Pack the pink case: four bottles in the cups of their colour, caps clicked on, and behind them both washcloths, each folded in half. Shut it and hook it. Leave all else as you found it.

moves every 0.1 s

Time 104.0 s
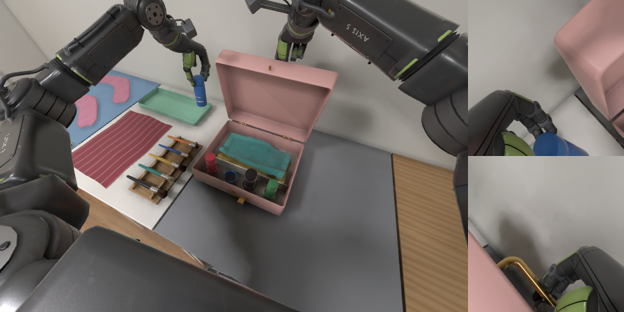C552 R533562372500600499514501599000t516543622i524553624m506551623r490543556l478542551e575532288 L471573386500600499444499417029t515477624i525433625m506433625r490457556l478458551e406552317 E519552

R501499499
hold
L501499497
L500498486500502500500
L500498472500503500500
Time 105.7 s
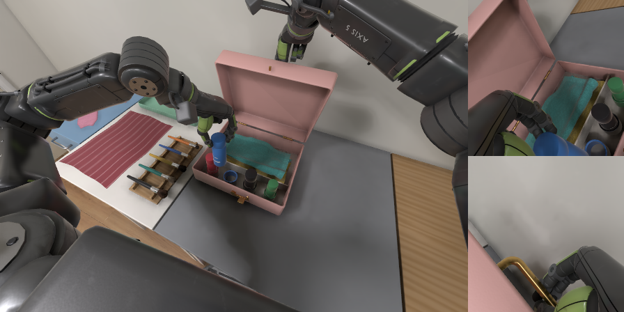C552 R534563373500600499514501599000t516543622i524553624m506551623r490543556l478542551e575532289 L492582325500600500415500448029t515477624i525433625m506433625r490457556l478458551e397554310 E519552

L521527492500505500500
L513522500500504500500
L506512502
hold
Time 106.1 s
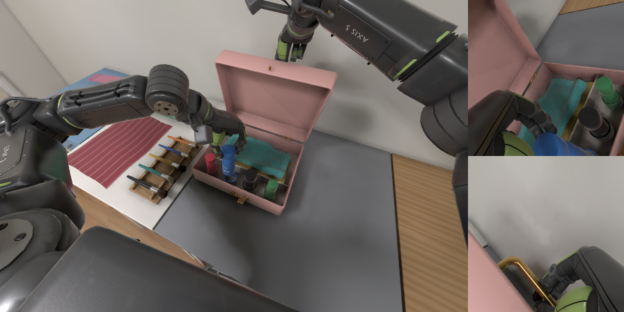C552 R533563373500600499514501599000t516543622i524553624m506551623r490543556l478542551e574532288 L496590325499600499412499452029t515477624i525433625m506433625r490457556l478458551e401559313 E519552

hold
hold
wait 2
L502498499
hold
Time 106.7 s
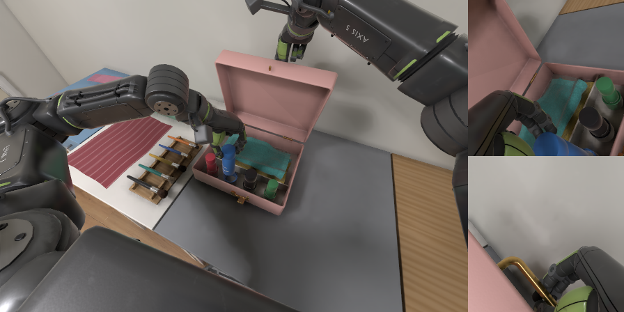C552 R533563373500600499514501599000t516543622i524553624m506551623r490543556l478542551e575532288 L496590325500600499412499452029t515477624i525433625m506433625r490457556l478458551e401559313 E519552

hold
hold
L501504499
L502512501501500499500
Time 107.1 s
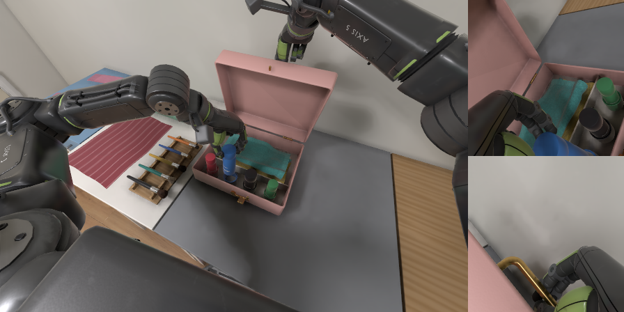C552 R533563373500600499514501599000t516543622i524553624m506551623r490543556l478542551e574532288 L497591325500600499412499452029t515477624i525433625m506433625r490457556l478458551e401559313 E519552

L501518501
L500521500
L501517499
L501510499500500499500
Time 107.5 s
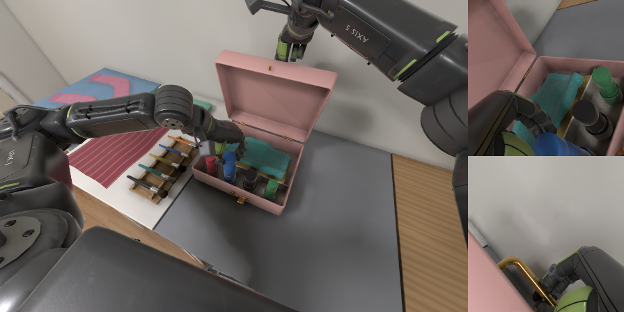C552 R533563373500600499514501599000t516543622i524553624m506551623r490543556l478542551e575532288 L497599326500600500412500452029t515477624i525433625m506433625r490457556l478458551e400563312 E519552

L501505499
L501505499
L501505498
L500504498
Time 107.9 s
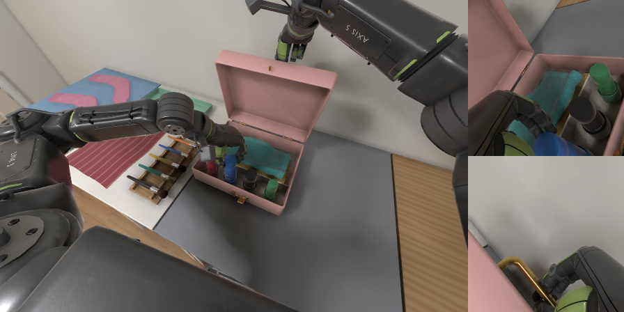C552 R533563373500600499514501599000t516543622i524553624m506551623r490543556l478542551e575532288 L497602326501600500412501452029t515477624i525433625m506433625r490457556l478458551e399564311 E519552

L500504499
L501505499
L501505499
L501505499
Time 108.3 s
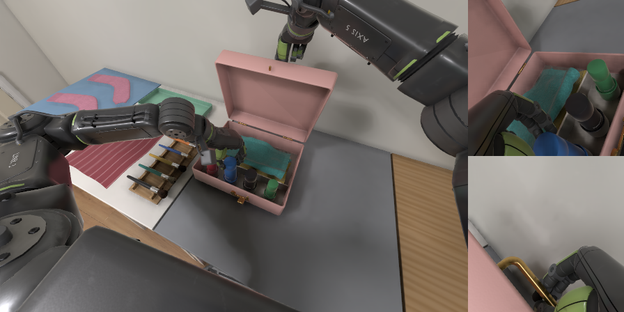C552 R533563373500600499514501599000t516543622i524553624m506551623r490543556l478542551e575532288 L497605326501600500412501452029t515477624i525433625m506433625r490457556l478458551e399566311 E519552

L500505499
L500504498
L500503498
hold
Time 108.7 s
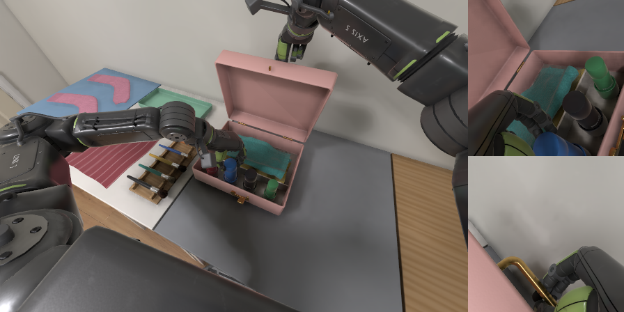C552 R533563373500600499514501599000t516543622i524553624m506551623r490543556l478542551e574532289 L497606326502600500412502452029t516477624i525434625m506433625r490457556l478458551e399566310 E519552

hold
Rt500505498i499498499 L500502500t502475493i498512497m500514495
Rt500502500i500499500m500499500 Lt501491498i499504499m500505498
R501498499t500499500i500501500m500501500 L500501499t500501500i500499500m500499500
R501497499t500497500i500503500m500504500 L500499499t500503500i500497500m500497500
Rt500495500i500505500m500506500 L500490499t500504500i500495500m500495500
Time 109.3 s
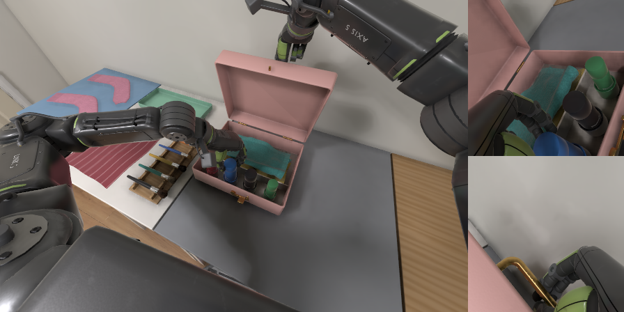C552 R533563373500600499514501599000t517541622i524554624m506552623r490543556l478542551e574532288 L497606326501600500412501452034t516480624i525432625m506431625r490457556l478458551e399566310 E519552

R500496498t499483501i501514501m500516501r500498504l501498503 L500480499t499513500i500484500m500484500r500502503l501502504
R500487497t499479501i500513501m500515502r500499504l500499503 L501471498t499511500i499486500m500486500r500503504l500501503
R501478497t499479501i500511501r500498507l501498505 L501468498t499507500i499490500m500491500r500502505l501502506
R501473498t499490500m500505501r500500504l500499502 L501471499t500501500r500502504
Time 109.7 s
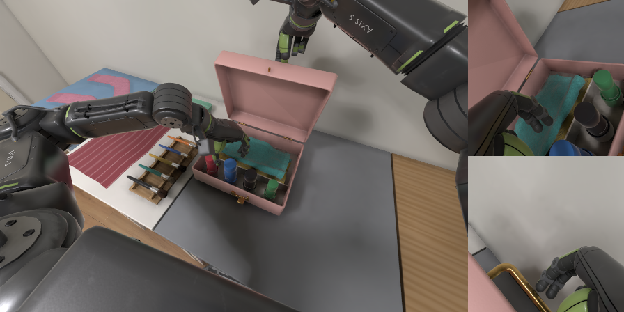C552 R534558372500600499514501599031t515522624i524568625m506568625r490541560l478541555e573530288 L497596326501600500412501452059t515491624i524417625m506417625r490460560l478460554e400562312 E519552

R500472498t499499501r500500504l500500502e488479497 L501477499t500499500r500500506l500501502
R500470499t500504501r500500502l500500502e487473494 L500487499r500500504l500500502
R501469499t500505501r500500502e485476495 Lr500499503
R501472498r500500502 Ll501501502
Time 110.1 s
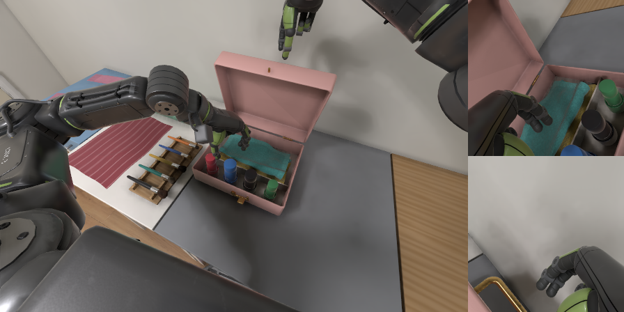C552 R533547373500600499514501599034t515521624i524570625m506570625r490541564l478540557e568520286 L497590326501600500412501452058t515490624i524417625m506417625r490460565l478461557e401560313 E519552

R501479498r500500502l500500501 Lr500500501l500500502
R501487498r500499501l500500501 L501499499l500500501
Rr500499501 Ll500500501
hold
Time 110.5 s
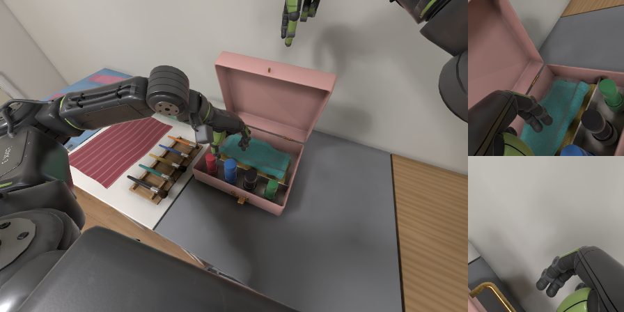C552 R534539372500600499514501599032t515523625i524570625m506570625r490541566l478540558e565517285 L497590326501600500412501452058t515490624i524417625m506417625r490460566l478461559e401560313 E519552

Rl501500501
B500500499
Rl501499501 B496500491
B488501477
B480503462
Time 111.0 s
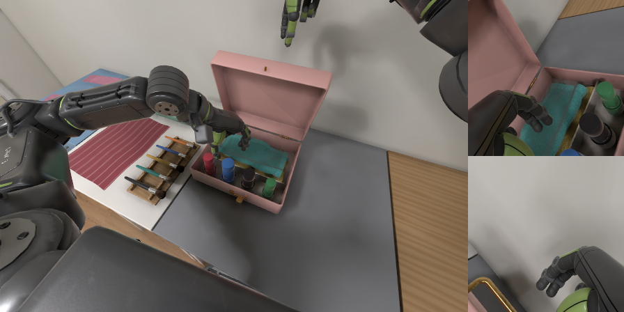C552 R533540372500600498514501599032t515523625i524570625m506570625r490540566l479539560e565517284 L497590325501600499412501452058t515490624i524417625m506417625r490460566l478461560e401560312 E519552

B473504449
B468505439
R500499498 B466505433
B466505432
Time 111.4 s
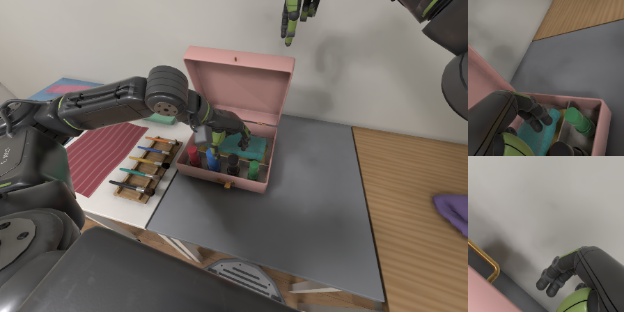C552 R533539372500600499514501599032t515523625i524570625m506570625r490540566l479539560e565517285 L497590325501600500412501452058t515490624i524417625m506417625r490460566l478461560e400560313 E519552

B467505435
B470505442
B476504453
B483502466
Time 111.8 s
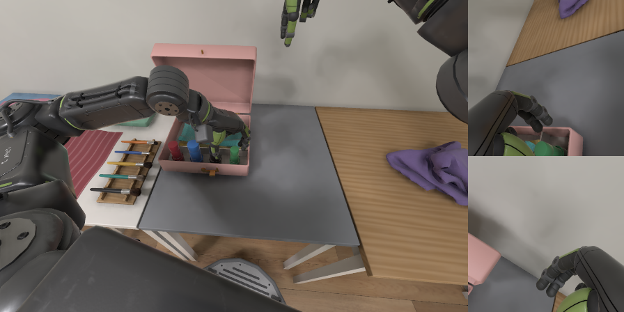C552 R533539373500600499514501599032t515523625i524570625m506570625r490540566l479539560e564517286 L497590326501600500412501452058t515490624i524417625m506417625r490460566l478461560e401560314 E519552

B491501482
hold
hold
hold
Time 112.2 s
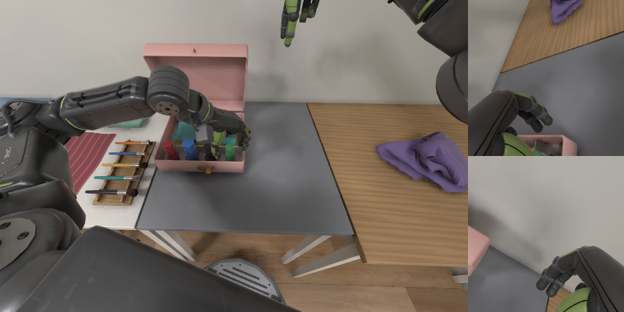C552 R533540373500600499514501599032t515523625i524570625m506570625r490540566l479539560e565517286 L497590326501600500412501452058t515490624i524417625m506417625r490460566l478461560e401560313 E519552

hold
hold
hold
hold
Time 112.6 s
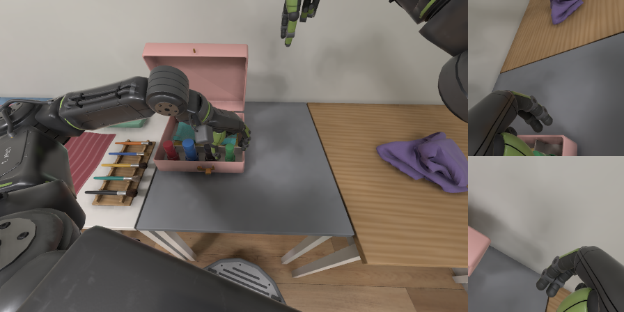C552 R533539373500600499514501599032t515523625i524570625m506570625r490540566l479539560e565517285 L497590326501600500412501452058t515490624i524417625m506417625r490460566l478461560e401560313 E519552

hold
hold
hold
R506504487t500489500i500512500m500512500 L499487504500497500500t500488500i500512500m500511500
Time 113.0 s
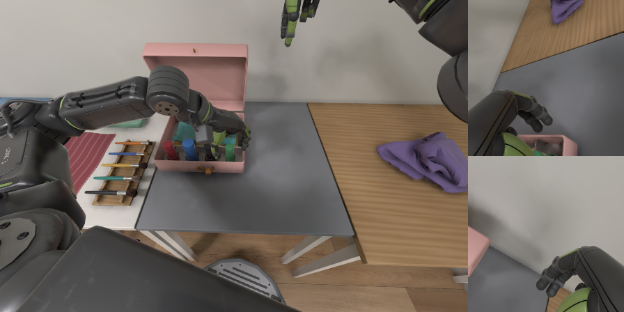C552 R533540373500600499514501599032t515523625i524570625m506570625r490540566l479539560e565517285 L497590326501600500412501452058t515490624i524417625m506417625r490460566l478461560e401560313 E519552

R512511474t500477500i500524500m500524500 L497473510500494500500m500512500
R518520465500499500500t500475500i500524500m500524500 L496464517500492500500t500488500i500511500m500511500
R520528461m500516500 L493459524500489501500t501492499i499503499m500503499r500500499l501500499
R520534458500498501500t500493499 L490456532500486501500t500498500i500502500m500502500r499500500l501500500
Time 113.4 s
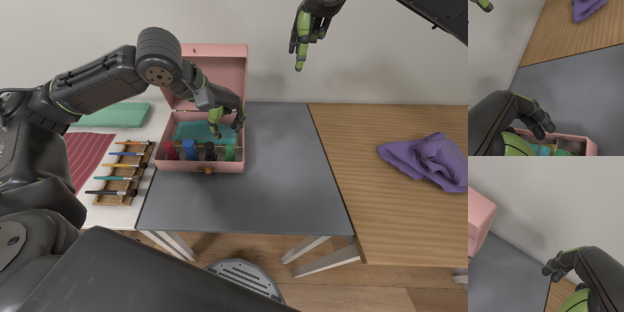C552 R540548359501600500513500599081t515499625i524595626m506594625r490540566l479539560e586520280 L494576334501600500419501441033t515477624i524429625m506429625r490460566l479461559e402555315 E519552

R520537456500498501500 L487456538501483501500t501491498i499506499m500505499r500500499l500500499
R520539456500498500500 L486459541501481501500t500501501i500501501m500501501r500500501l500500501
R520540456 L486461543500480500500
R520540457499498500500 L485464546500480500500
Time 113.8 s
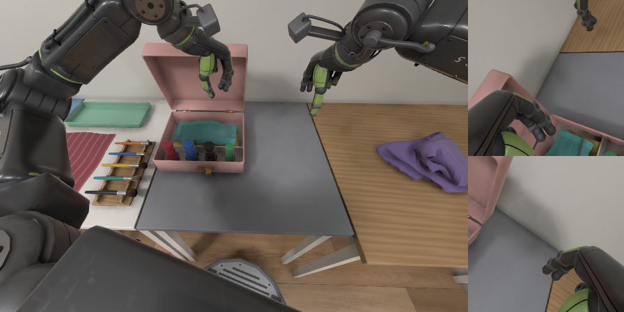C552 R548566340500600501510499599084t515498624i524596625m506596625r490540566l479539560e606529269 L488557352501600500439500421029t515475624i523431626m506431625r490460566l479461560e407547318 E519552

R519538460 L484467548501480501500t500502500i500499500e517479508
R515531467 L484470550501480501500r500500499
R510522476500499500500 L483472551501480501500
R505512487 L482477553501481501500
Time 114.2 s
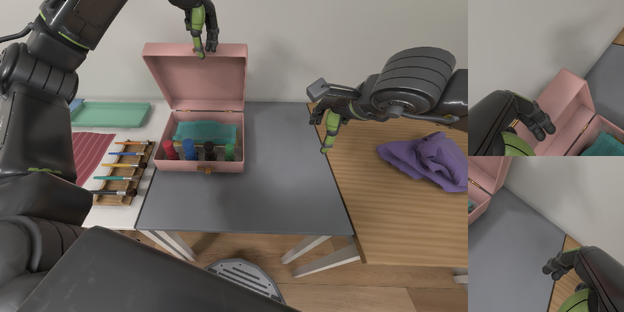C552 R554579326500600501508499600084t515498624i524596625m506596625r490540566l479539560e616536259 L480544374501600499466500406032t515477624i523430626m506430625r490460566l479461560e415538322 E519552

R502504495 L482481554501482501500
L482487554501483501500
L483493552502485501500
L486501541502489501500
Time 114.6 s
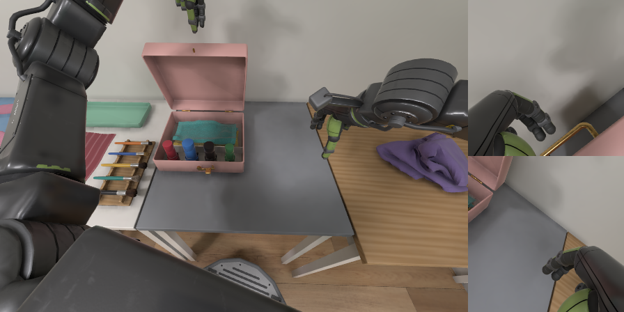C552 R555581325500600501508499600084t515498624i524596625m506596625r490540566l479539560e617537258 L474538395501600499488499401032t515477624i523430626m506430625r490460566l479461560e428532325 E519552

L490508528502493501500
L495508514
L498503504
hold
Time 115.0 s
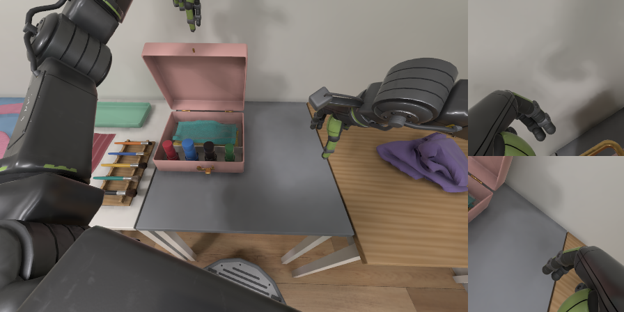C552 R555581325500600500508500600084t515498624i524596625m506596625r490540566l479539560e617537258 L470540405500600500497500400032t515477624i523430626m506430625r490460566l479461560e432531326 E519552

hold
L501499499500500500500
hold
hold
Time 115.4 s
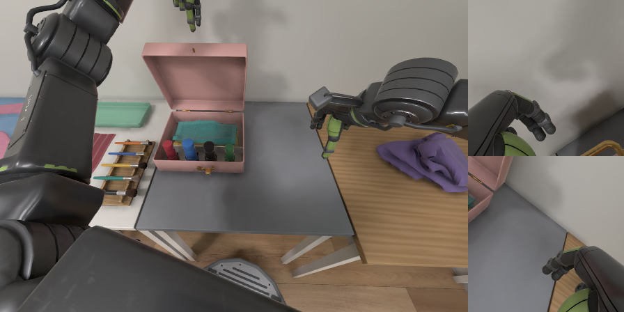C552 R555581325500600500508500600084t515498624i524596625m506596625r490540566l479539560e617537258 L470541405500600500497500400032t515477624i523430626m506430625r490460566l479461560e432531326 E519552

R500500500 L500499498
hold
hold
hold
Rt507509501i497500500m497493500r500500497l500500497
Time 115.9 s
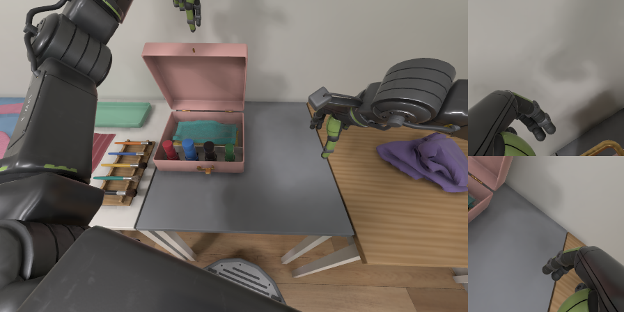C552 R555581325500600500508500600084t515498624i524596625m506596625r490540566l479539560e617537258 L470541405500600500497500400032t515477624i523430626m506430625r490460566l479461560e432531326 E519552

Rt505513502i498507499
Rt502512502i500507499m497497502
Rt499515500i501507498m499493499r500499498l500499498
Rt500516499i501506498m500493499r500499498
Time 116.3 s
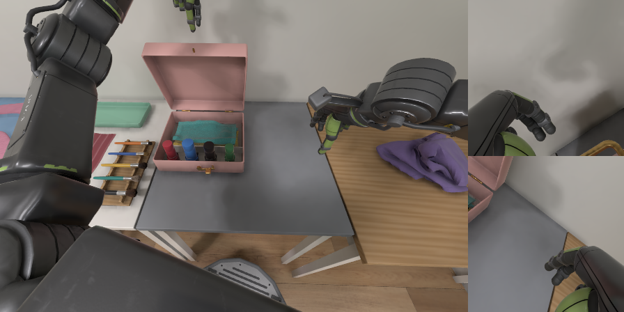C552 R555581325500600500508500600067t519514626i523603624m503588626r490539563l479538556e617537258 L470541405500600500497500400032t515477624i523430626m506430625r490460566l479461560e432531326 E519552

Rt501516499i501506498m501493500r500499498l500499498
Rt502515497i501506498m501494499r500499498
Rt502515497i501506498m501494499r500499498
Rt502515496i500506498m500494499r500499498
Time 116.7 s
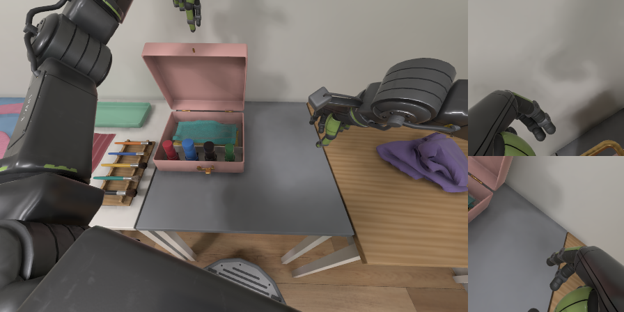C552 R555581325500600500508500600048t521533623i524611621m504580624r490538560l479538555e617537258 L470541405500600500497500400032t515477624i523430626m506430625r490460566l479461560e432531326 E519552

Rt502515495i500506497m500494499r500499498
Rt502514494i500505497m500494498
Rt502514493i501504498m500494498
Rt502513493i501506497m500494498 L500501498t500495500i500505500m500505500
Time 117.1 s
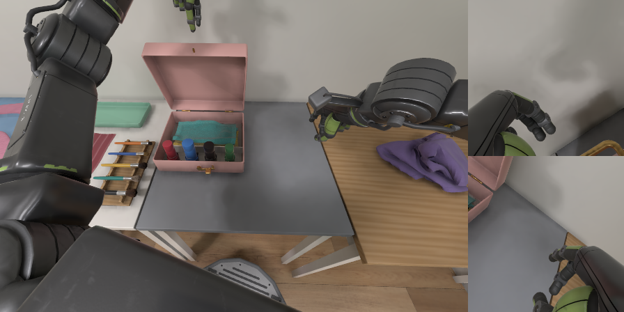C552 R555581325500600500508500600030t523550616i524618618m504572622r491537559l479538555e617537258 L470541405500600500497500400032t515477624i523430626m506430625r490460566l479461560e432531326 E519552

Rt502513492i501506497m500494498l501500500 L500512498t500491498i500505499m500504499l500500499
Rt502512491m500494498 L499524497t500496500i500504500m500504500e487513500
Rt502512491i500504498m500494498 L498531496t501490498i500506499m500505499r500500499
Rt501511490i500503498m500494498 L498532496t500501501i500500501m500501500r500500501
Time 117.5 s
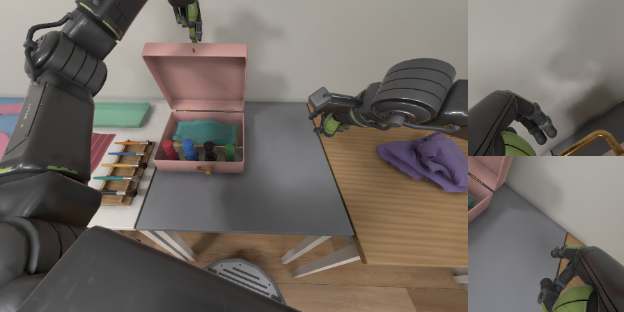C552 R555581325500600500508500600015t526565606i525624615m504565620r491537559l479538554e617537258 L469552405500600500497500400017t516468623i524437625m506436625r490460565l478461559e427537326 E519552

Rt501509491m500494497 L499529496t500492498i500505499m500504499r500500499
Rt501508493i500502498m501494497 L500523496t499505501i500498500m500498500r500500501l500500501
Rt501507494i500503498m501495497 L501512497i500498500m500498501
Rt501507492i500503498m500495497
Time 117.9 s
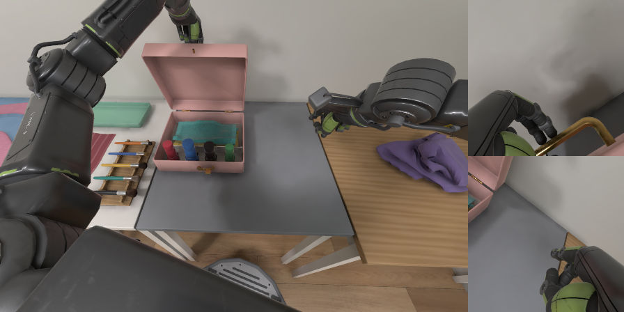C552 R555581325500600500508500600002t527574598i525623616m505559617r491537559l479538554e617537258 L469561404500600500497500400019t515469624i524436625m506436625r490460566l478461560e423543325 E519552

Rt501508492m500495497 L500498498t500504501
Rt501506494i500503498m500495497
Rt501504495i500503498m500495496
Rm500495496
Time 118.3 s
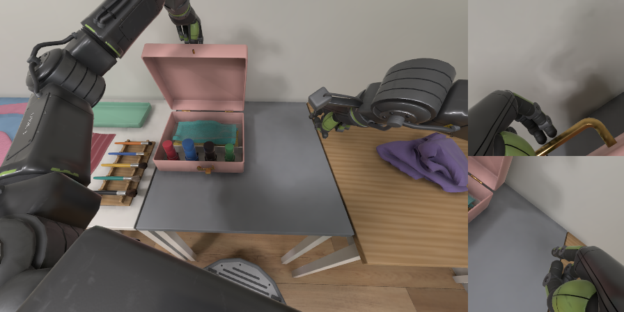C552 R555581325500600500508500600000t528582590i525625614m505553613r491537559l479538554e617537258 L469560404500600500497500400023t515473625i524435625m506434626r490460566l478461560e422543325 E519552

Ri500502498m500495496
Ri501502498m500495496
Rt500501498m500496496
Ri501503498m500496496
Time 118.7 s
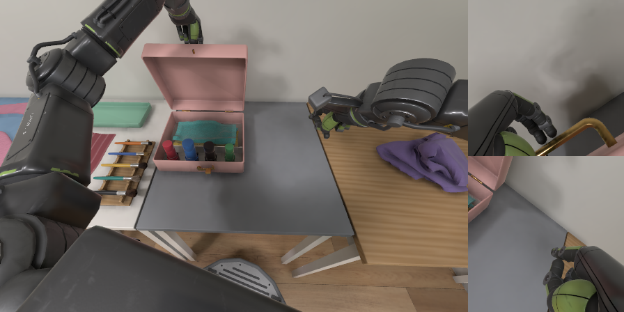C552 R555581325500600500508500600000t528583587i525624615m505546607r491537559l479538554e617537258 L469560404500600500497500400023t515473625i524435625m506434626r490460566l478461560e422543325 E519552

Ri500503498m501496496 Lt500499500
Rm501496496
Ri500502498m500496496 Lt500494500i500505500m500506500
Rt500500499i500502498m500496496 L501499498t500494500
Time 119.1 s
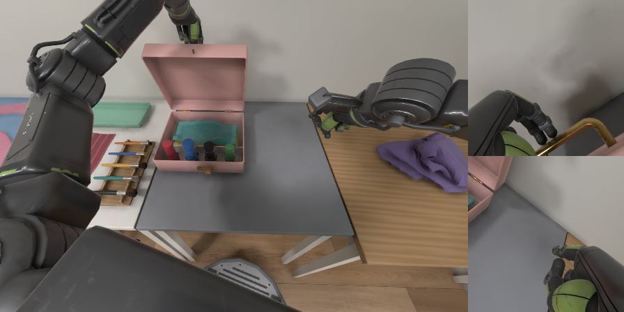C552 R555581325500600500508500600000t528583586i525627613m506541602r491537559l479538554e617537258 L469560404500600500497500400018t515470625i524437626m506437626r490460566l478461560e422543325 E519552

Rm500496496 Lt500494500i500505500m500506500
Ri500503498m500497496 Lt500494500i500506500m500506500
Rt500500499i500503498m500497495 L500499499t500495500i500505500m500506500
Rm500497495 Lt500495500i500506500m500506500
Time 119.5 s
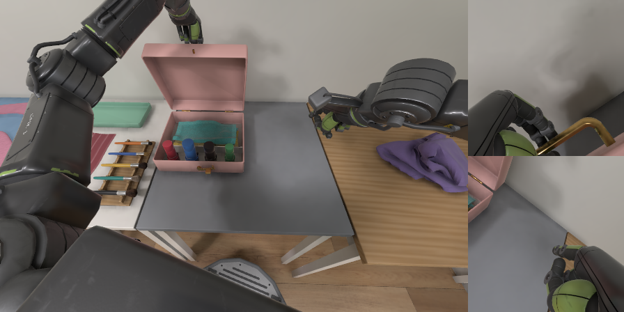C552 R555581325500600500508500600000t528583585i525627613m505538598r491537559l479538554e617537258 L469561404500600500497500400006t515464625i524443626m506444626r490460566l478461560e422543325 E519552

Ri500502498m500497495 Lt500500499i500506500m500506500
Ri500502498m500497495 Lt500498499m500502499
Rm500497495 Lt500495498i499501499m500502498r500500499l501500499
Ri500503498m500498495 Lt501488497i499503498m500504497r500500497l501500497
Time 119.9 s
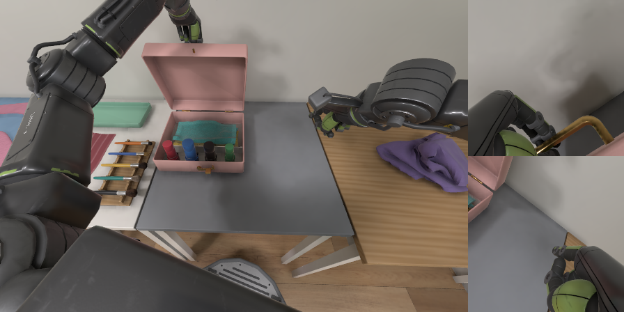C552 R555581325500600500508500600000t528583584i525627613m505533590r491537559l479538554e617537258 L469561404500600500497500400000t515461624i523448625m506449624r490460566l479461560e422543325 E519552

Ri501503498m500498495 L500499495t501484495i499505497m500506497
Rm500498495 L500498490i499505498r500500497l501500497
Ri500502498m500498495 L500497484r500500497l501499497
Ri500502498m500498495 L500498478r500500497
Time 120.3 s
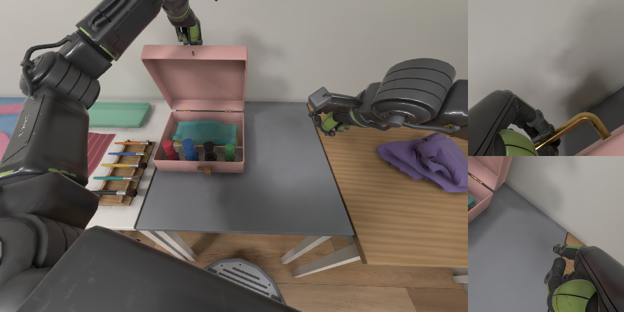C552 R555581325500600500508500600000t528583584i525629611m506531584r491537559l479538554e617537258 L469561399500600500497500400000t516457623i523448625m507450624r490460562l479461556e420544324 E519552

Rm500498495 L500499473r500500497l500500498
Ri500502498m500498495 L500501468r500500497l500500498
Rm500499496 L500504465l500500498
Rm500500497 L499507462r500499497l500499498
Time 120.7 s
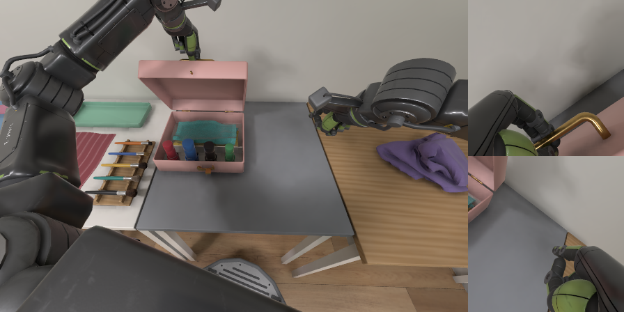C552 R555581325500600500508500600000t528583584i525627613m506529578r491537559l479538554e617537258 L469563385500600501497501400000t516457623i523448625m507450624r490460559l479460553e411546321 E519552

Ri500503498 L499511460499500500500l500499498
Rm500501498 L499515460
L500518461r499499499l500499499
Ri501502498m500501498 L500521462
